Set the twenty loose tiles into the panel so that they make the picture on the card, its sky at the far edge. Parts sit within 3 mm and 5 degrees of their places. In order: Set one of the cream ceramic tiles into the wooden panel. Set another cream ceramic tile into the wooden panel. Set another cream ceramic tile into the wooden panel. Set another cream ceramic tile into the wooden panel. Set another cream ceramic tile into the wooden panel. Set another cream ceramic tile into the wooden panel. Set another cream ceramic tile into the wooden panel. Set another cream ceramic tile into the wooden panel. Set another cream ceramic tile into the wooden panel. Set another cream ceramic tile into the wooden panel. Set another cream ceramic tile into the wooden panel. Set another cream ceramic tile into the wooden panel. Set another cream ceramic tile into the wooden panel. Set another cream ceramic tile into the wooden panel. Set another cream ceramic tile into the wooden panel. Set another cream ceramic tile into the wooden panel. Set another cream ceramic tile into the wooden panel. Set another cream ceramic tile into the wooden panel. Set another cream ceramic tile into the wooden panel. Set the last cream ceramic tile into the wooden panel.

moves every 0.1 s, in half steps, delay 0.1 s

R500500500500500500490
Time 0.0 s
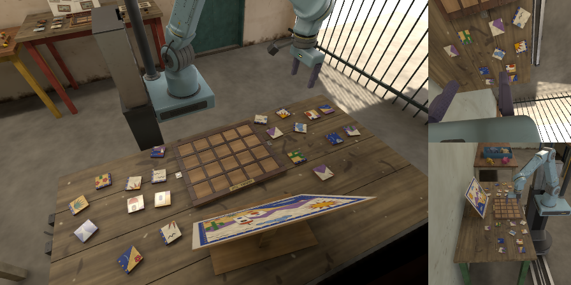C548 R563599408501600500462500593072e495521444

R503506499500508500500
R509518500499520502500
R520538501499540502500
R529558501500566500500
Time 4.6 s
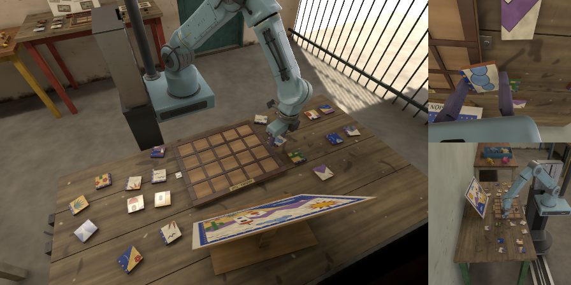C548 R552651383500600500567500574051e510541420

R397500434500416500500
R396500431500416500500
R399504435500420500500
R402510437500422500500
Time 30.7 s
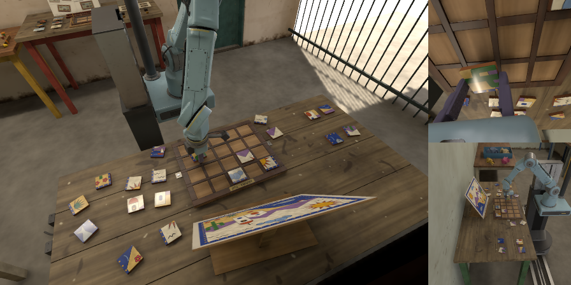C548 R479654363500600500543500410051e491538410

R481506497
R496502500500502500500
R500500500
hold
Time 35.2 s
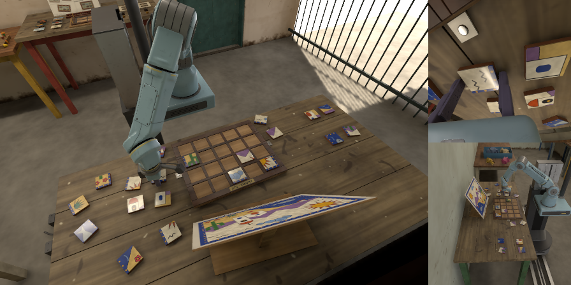C548 R446665348500600500518500402051e474552392

hold
hold
R500500500500500500495
hold
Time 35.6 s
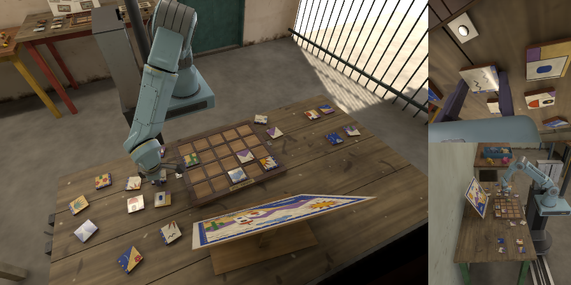C548 R446665348500600500518500402051e474552392

hold
R501482498
R503464499
R513454496500498500500
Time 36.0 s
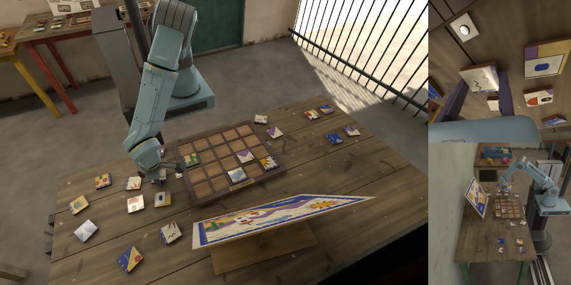C548 R446661348500600500518500402051e475550394

R531454489500496500500
R560458479500492500500e531484523
R584466471500488500500e542494519
R596480466500486500500e550506512
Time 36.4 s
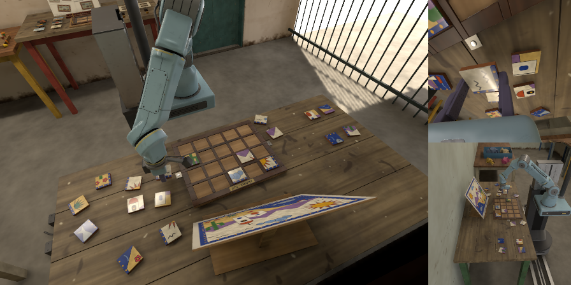C548 R458652343500600500523500403051e482546399

R598496467500484500500e550516503
R592506469500486500500e546524499
R590512469500486500500e542528497
R575516476500488500500
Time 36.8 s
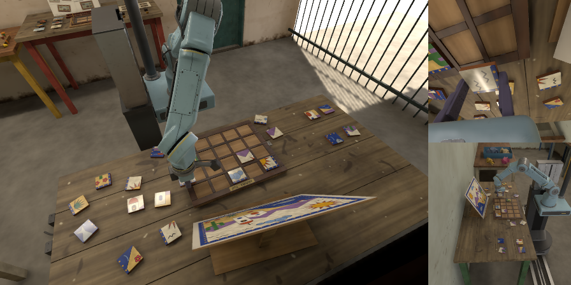C548 R479652336500600500534500406051e492551399

R554516483500492500500
R533510488498496499500
R516506495
R504502500500498500500
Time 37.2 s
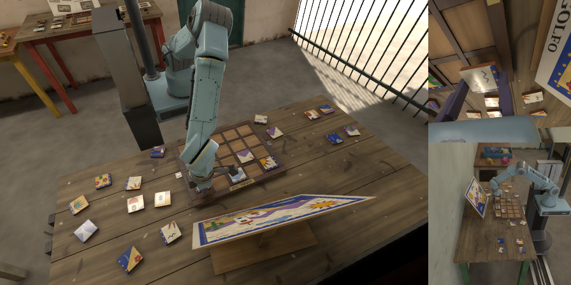C548 R487655333500600500538500407051e496555398

R500500500
hold
hold
R498510499489502503500
R497522496480502508500
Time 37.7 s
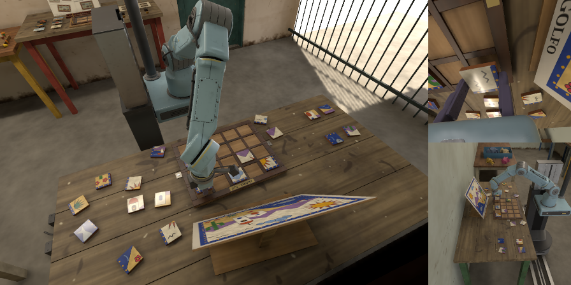C548 R487655333499600499538499408051e497555398

R499522497486500506500
R498516499
R500508504
R504504509
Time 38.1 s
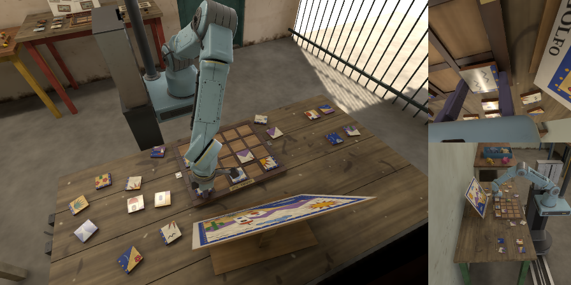C548 R486659333496599491538493408051e499556399

R504504505510500498500
R500508500517500497500
R501506498513500497500
R501502498503500499511
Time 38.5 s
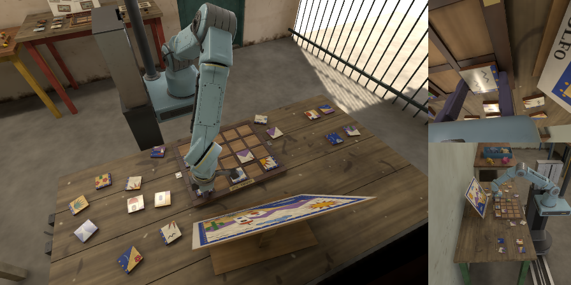C548 R487661333497600498538499407051e498558397

R501500498500500500500
hold
hold
hold
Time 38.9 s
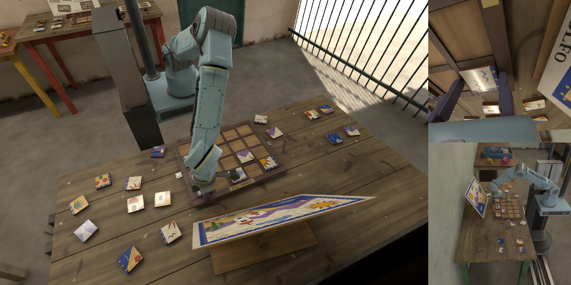C548 R487661333497600499538500407062e498559396

hold
R500482500502500496500
R498464499503500495500
R482456495
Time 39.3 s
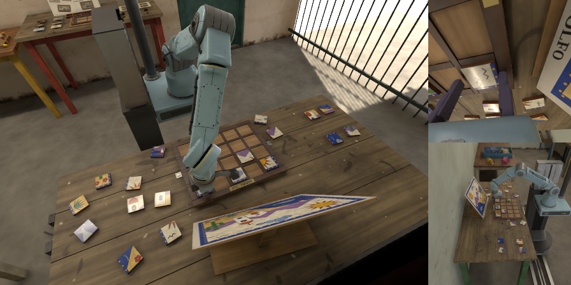C548 R487657333499600500538500407062e497556397

R461460489501502498500
R422476481
R388492474500504500500
R371500470
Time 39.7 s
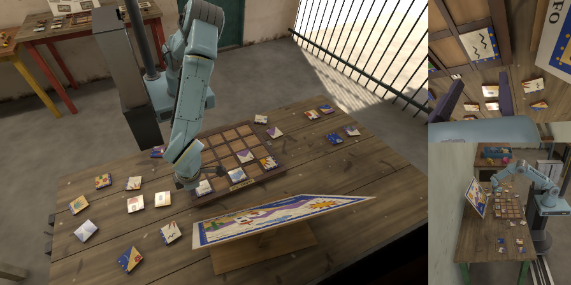C548 R471651329500600500536500407062e487554394

R374500469500504500500
R376506470500506500500
R383512474
R403516479500504500500
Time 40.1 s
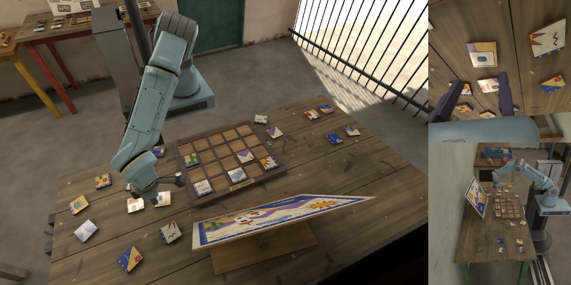C548 R441653322500600500533500406062e471559387

R425516484
R458512490
R482506495
hold
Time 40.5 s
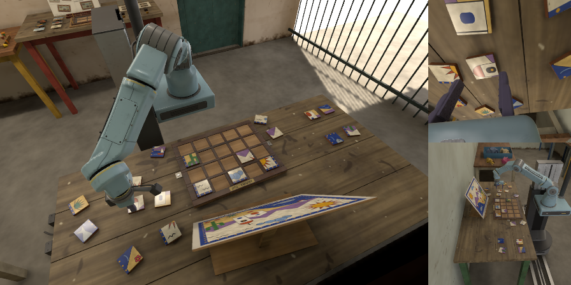C548 R433655321500600500532500405062e464563384

hold
hold
R498520504
R496540507500502500500
R497542505
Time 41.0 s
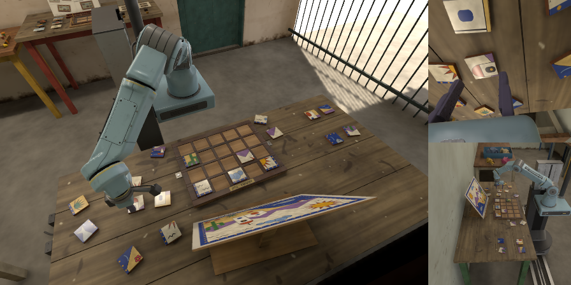C548 R432658321500600500532500405062e463565383

R499532502
R500522500
R500514500500500500486
hold
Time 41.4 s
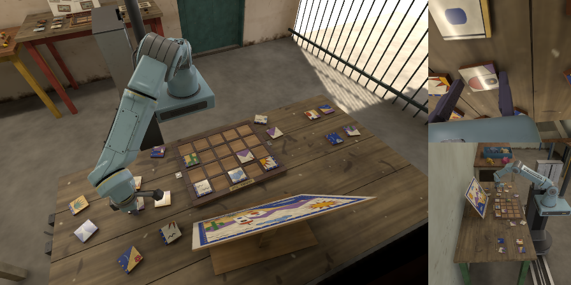C548 R432664321500600500531500405062e463568381

hold
hold
hold
hold
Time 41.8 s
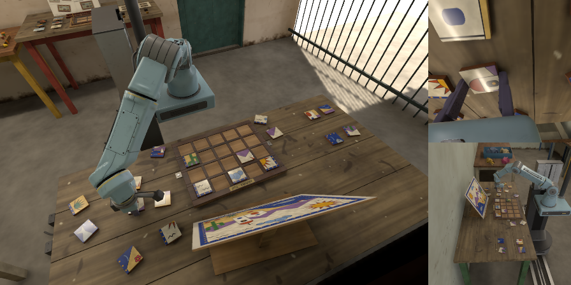C548 R432665321500600500531500405051e463568381

R500482500500500500495
R502464501500498500500
R508456506500488500500
R516454513500474500500
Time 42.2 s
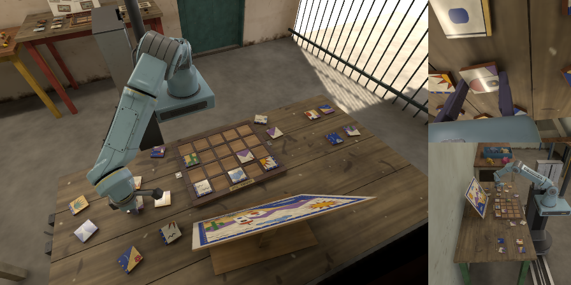C548 R432660322500600500533500406051e464564383

R532456525502448501500
R547466535502426501500
R556480540500416500500
R553494541501416498500e495456531
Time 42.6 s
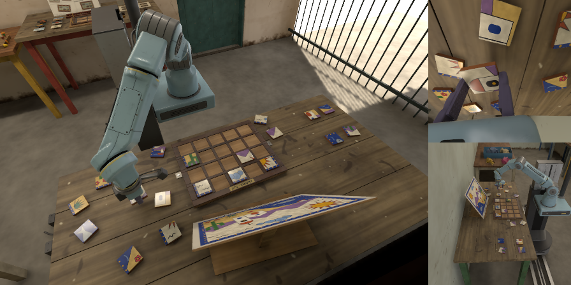C548 R441651328500600500571500429051e465552391

R553500541503418499500e493464528
R553500541502418501500e496466525
R553500541500416500500
R552500540500416500500
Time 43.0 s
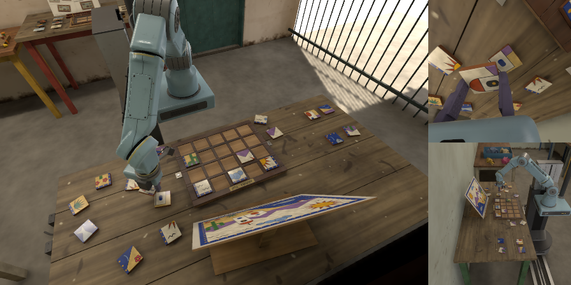C548 R453651337500600500599500486051e464545396

R553500541503418499500
R555498542503416499500
R553498541500418500500
R553500541500418500500
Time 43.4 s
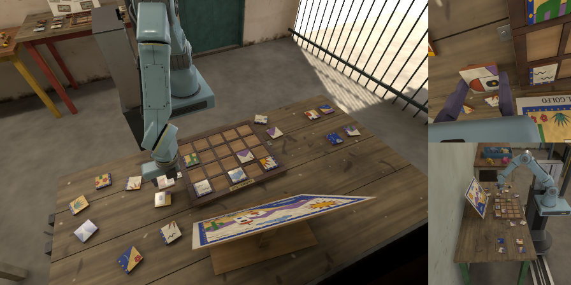C548 R464651346500600500587500549051e464540401

R555500542500416500500
R553500541501416498500
R553500541501416498500
R552502540500418500500
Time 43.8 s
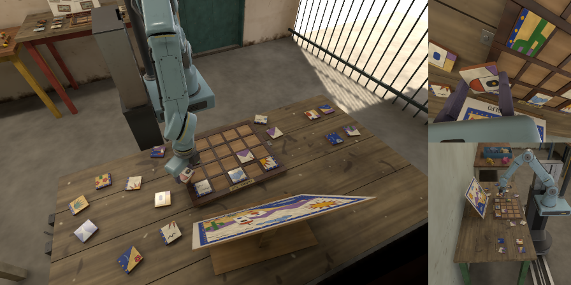C548 R477651355500600500539500592051e464536404

R552504540500420500500
R550508539500422500500
R543512531500436500500
R533514524503454499500
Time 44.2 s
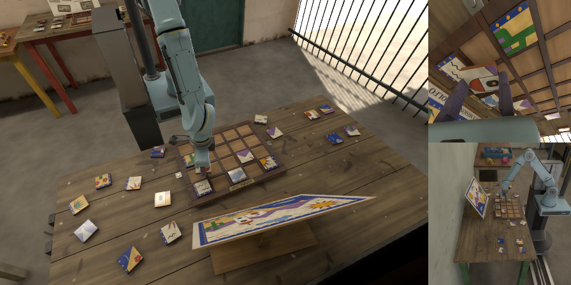C548 R488653364500600500480500598051e467536405

R518512514503472499500
R506506505500488500500
R502502501498496499500
R500500500
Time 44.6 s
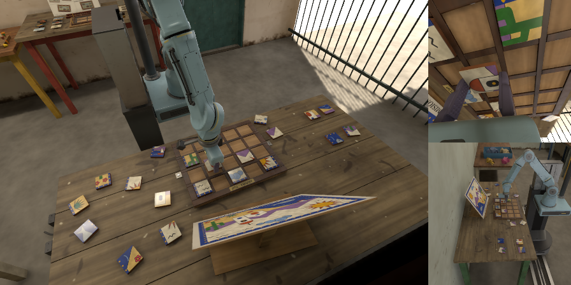C548 R491655366500600500462500593051e467537404

hold
hold
R501512503509502496500
R502522505518502491500
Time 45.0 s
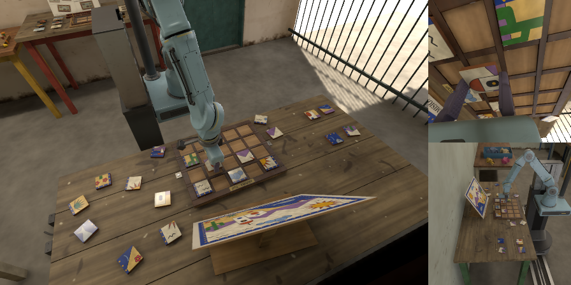C548 R491655366500600501462500592051e466538403

R499524502514502494500
R500518500
R500508496
R496504494498498499500
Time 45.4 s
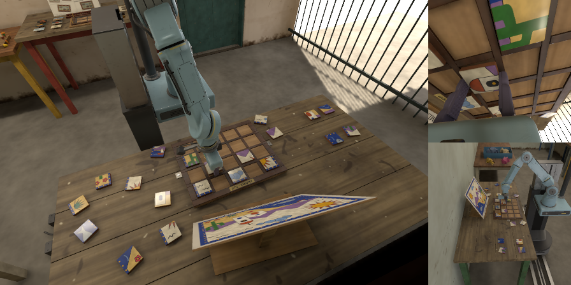C548 R491659367504600509463493593051e463541399

R497506496491500500500
R500506500486500502500
R499504502489500503500
R500502504495500502511
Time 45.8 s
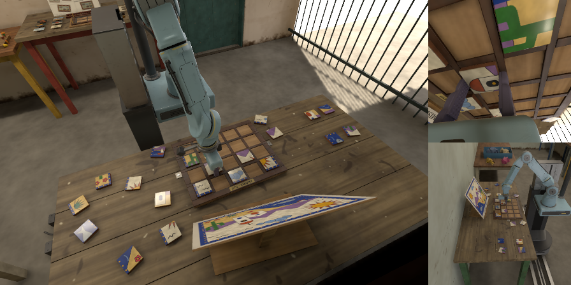C548 R491660366504600502462500593051e466540400

hold
hold
hold
hold
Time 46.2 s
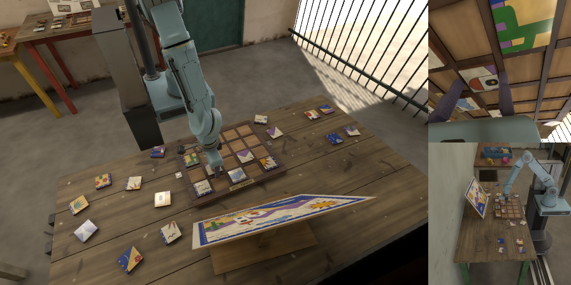C548 R491661367503600500463501593062e466540401

hold
R500484500500500504500
R496466498499502506500
R484456492500506504500
R465458480501510503500
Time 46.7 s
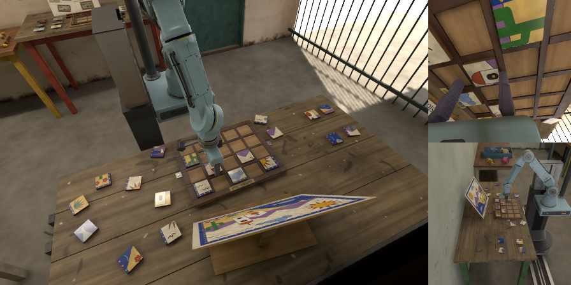C548 R489654366500600500464500593062e466536405

R437476461500520500500
R411492446500528500500
R397500438500532500500
R396500436500534500500e438522480
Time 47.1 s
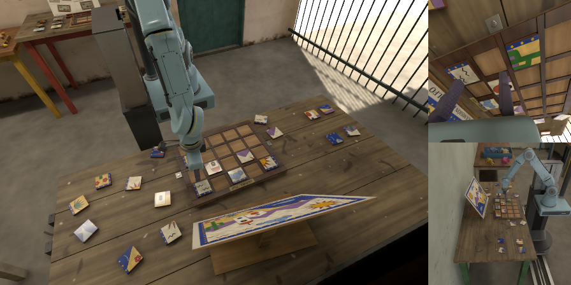C548 R472651355500600500483500599062e456537403

R399502439500532500500
R397502438500532500500
R397500438500534500500
R398500436499534502500
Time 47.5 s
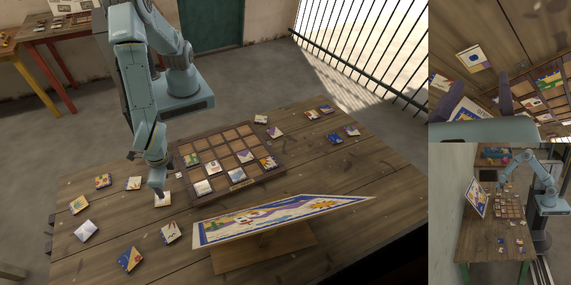C548 R449651341500600500508500600062e444543398

R399500437499532502500
R398500437500532500500
R397500438500532500500
R399502439499532502500
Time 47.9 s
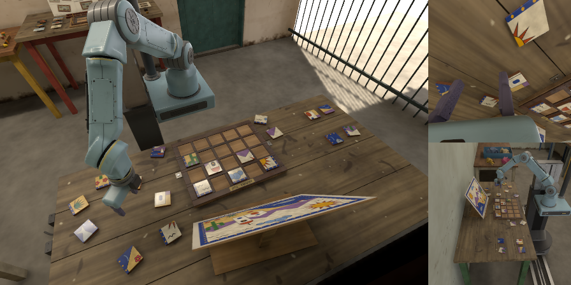C548 R426651327500600501533499594062e435553393

R402506441499532502500
R404512442500530500500e473576464
R424516452498524499500e488570467
R445516463497518501500e493560474
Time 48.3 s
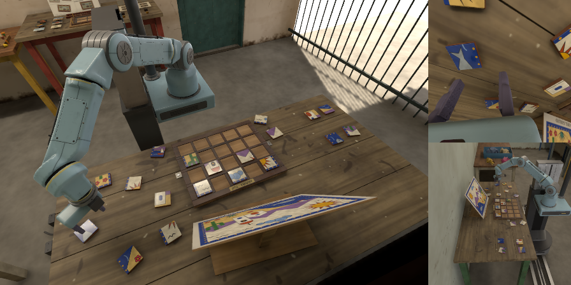C548 R406653315500600501553499585062e429569385

R468510479499510502500
R485506490
R496502495500502500500
R500502500
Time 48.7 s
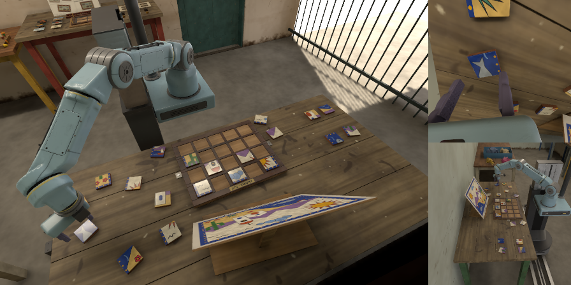C548 R401655312500600500557500582062e428575383

hold
hold
R501518503
R502538505
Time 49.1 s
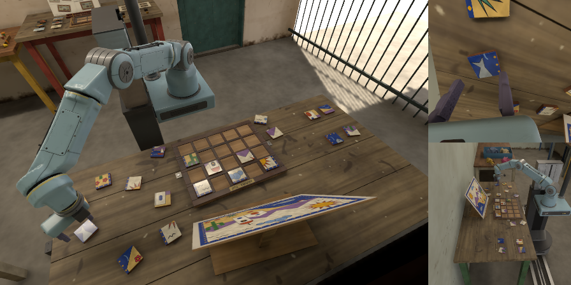C548 R402658313500600500557500582062e428575383

R500540504
R499532502
R500522500
R500512500499498502486
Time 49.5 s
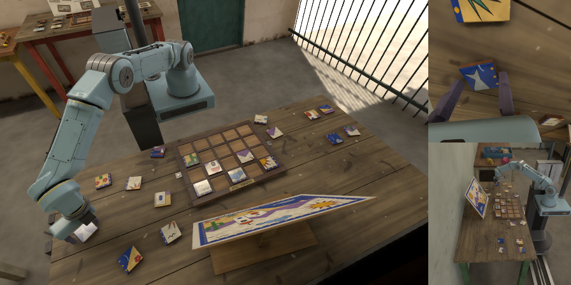C548 R402664313500600501558499582062e427579382

R500504500
R500500500500500500500
hold
hold
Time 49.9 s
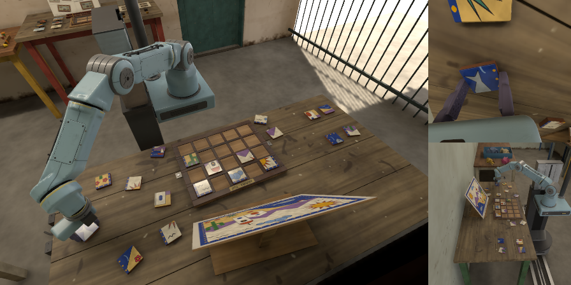C548 R402664313500600500557500582051e427579382

hold
R500484500500500500495
R502466501
R512454511500496500500
R528454525500492500500
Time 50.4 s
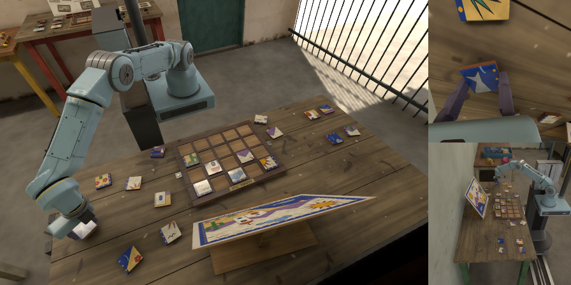C548 R403658314500600500556500583051e428574383

R550458543500488500500
R567468561500482500500
R581480570500478500500
R587492576501476498500
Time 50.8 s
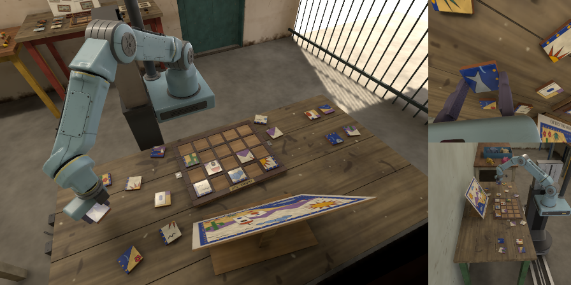C548 R417651326499600499545501589051e435555391

R586498578501476498500
R586498578500478500500
R588500579502478501500
R589500577503476499500
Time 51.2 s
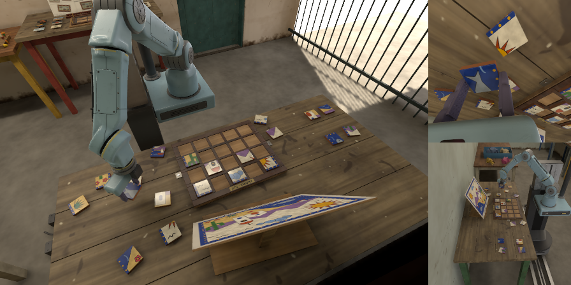C548 R436651344499600500528500596051e444542400

R589500577501476498500
R590500579500476500500
R588500579500476500500
R590498579500476500500
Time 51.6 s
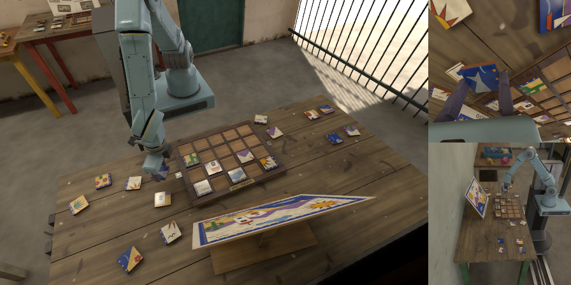C548 R456651361500600500510500600051e454533407

R588498579500476500500
R589500577503476499500
R590500579503478499500
R588500579500478500500
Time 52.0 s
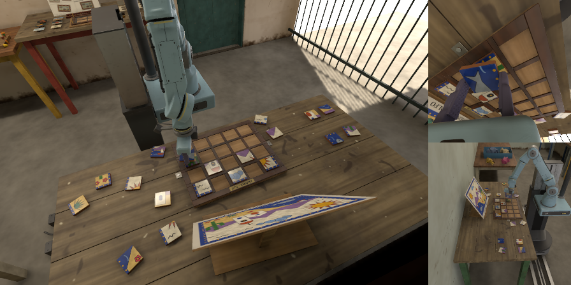C548 R475651379500600500492500600051e465528414

R590500579500476500500
R589500577500476500500
R589504577500476500500
R585508575501478498500
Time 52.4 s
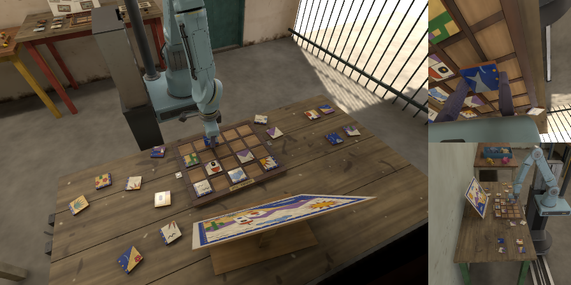C548 R495652396499600500474500596051e479526422

R573512564501482498500
R555514551500486500500
R536512532500490500500
R517508515
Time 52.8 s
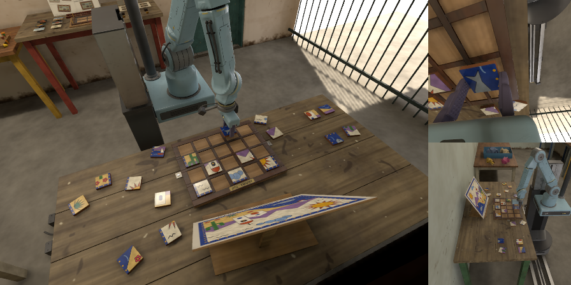C548 R508654407500600500463500593051e490527427

R506504505500498500500
hold
hold
hold
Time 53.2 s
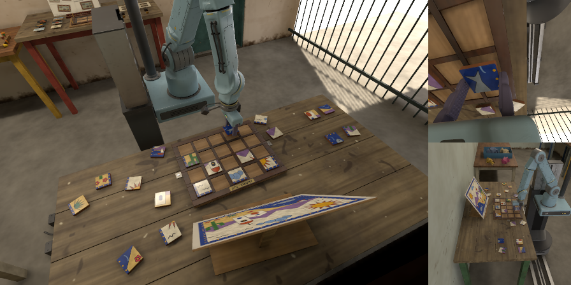C548 R509655408500600500462500592051e491527427

R499510502509500496500
R498520504517502493500
R498520499512502495500
R500516500
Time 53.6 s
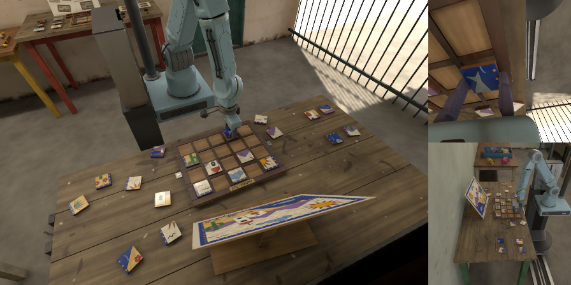C548 R508658408503600508462494592051e487530419

R499510497
R497504492
R498504495493500501500
R498508499485502503500
